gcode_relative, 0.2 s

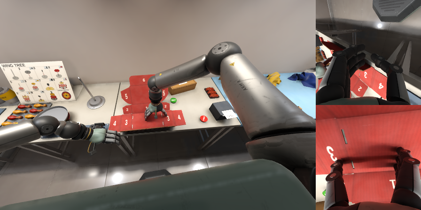R 535 -57 17, 0 1 -100, 5 100 1, 126, tips 0 -75 145, 23 73 147, 0 75 146, -23 74 146. L 378 199 50, -2 -61 -79, 2 79 -61, 12, tips 0 15 144, 23 -16 147, 0 -15 147, -23 -15 147. Base. Head -9 52. Camera 126 -9 663, 61 -9 -78, -15 -99 0

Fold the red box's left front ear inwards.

T1 G91 G1 X0.0 Y0.0 Z0.0 A0.0 B0.0 C0.0 S126.0
T1 M100 (index) 0.0 1.2 -0.5
T1 M100 (middle) 0.0 -1.0 0.3
T2 G91 G1 X0.0 Y0.0 Z0.0 A0.0 B0.0 C0.0 S13.7
